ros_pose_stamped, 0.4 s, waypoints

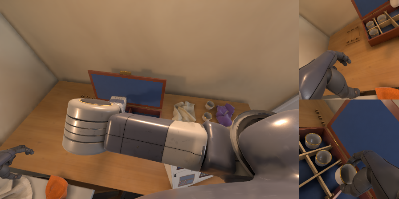R 546 27 913, 0 0 -100, 100 -3 0, 49, tips 14 13 124, 24 78 125, 7 77 126, -10 43 56, -22 42 51. L 346 452 1002, 0 0 -100, -98 20 0, 72, tips 15 -3 124, 24 -90 126, 7 -91 125, -10 -40 66, -21 -39 59. Base. Head -19 53. Camera 103 -21 1555, 57 -20 -80, -32 -95 0
right_pose: {position: {x: 0.5460, y: 0.0273, z: 0.9127}, orientation: {x: -0.717, y: -0.697, z: 0.001, w: 0.002}}
right_gripper: {position: 0.0489}
right_thumb: {thumb_x: 0.0139, thumb_y: 0.0134, thumb_z: 0.1243}
right_index: {index_x: 0.0237, index_y: 0.0778, index_z: 0.1252}
right_middle: {middle_x: 0.0066, middle_y: 0.0768, middle_z: 0.1257}
right_ring: {ring_x: -0.0105, ring_y: 0.0431, ring_z: 0.0562}
right_little: {little_x: -0.0220, little_y: 0.0419, little_z: 0.0509}
left_pose: {position: {x: 0.3457, y: 0.4524, z: 1.0023}, orientation: {x: -0.632, y: 0.775, z: 0.001, w: 0.000}}
left_gripper: {position: 0.0725}
left_thumb: {thumb_x: 0.0148, thumb_y: -0.0030, thumb_z: 0.1244}
left_index: {index_x: 0.0241, index_y: -0.0900, index_z: 0.1255}
left_middle: {middle_x: 0.0065, middle_y: -0.0909, middle_z: 0.1250}
left_ring: {ring_x: -0.0098, ring_y: -0.0401, ring_z: 0.0658}
left_little: {little_x: -0.0215, little_y: -0.0388, little_z: 0.0594}
base: {forward: 0.0000, left: 0.0000, turn_left: 0.000}
head: {pan: -0.330, tilt: 0.927}

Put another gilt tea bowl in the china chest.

right_pose: {position: {x: 0.5494, y: 0.0322, z: 0.9017}, orientation: {x: -0.719, y: -0.695, z: 0.002, w: 0.001}}
right_gripper: {position: 0.0345}
right_thumb: {thumb_x: 0.0159, thumb_y: 0.0284, thumb_z: 0.1223}
right_index: {index_x: 0.0229, index_y: 0.0710, index_z: 0.1243}
right_middle: {middle_x: 0.0065, middle_y: 0.0693, middle_z: 0.1242}
right_ring: {ring_x: -0.0107, ring_y: 0.0433, ring_z: 0.0561}
right_little: {little_x: -0.0214, little_y: 0.0411, little_z: 0.0513}
left_pose: {position: {x: 0.3458, y: 0.4525, z: 1.0018}, orientation: {x: -0.632, y: 0.775, z: 0.001, w: 0.000}}
left_gripper: {position: 0.0724}
left_thumb: {thumb_x: 0.0148, thumb_y: -0.0031, thumb_z: 0.1244}
left_index: {index_x: 0.0241, index_y: -0.0894, index_z: 0.1255}
left_middle: {middle_x: 0.0065, middle_y: -0.0907, middle_z: 0.1250}
left_ring: {ring_x: -0.0098, ring_y: -0.0401, ring_z: 0.0659}
left_little: {little_x: -0.0213, little_y: -0.0388, little_z: 0.0595}
base: {forward: 0.0000, left: -0.0001, turn_left: 0.000}
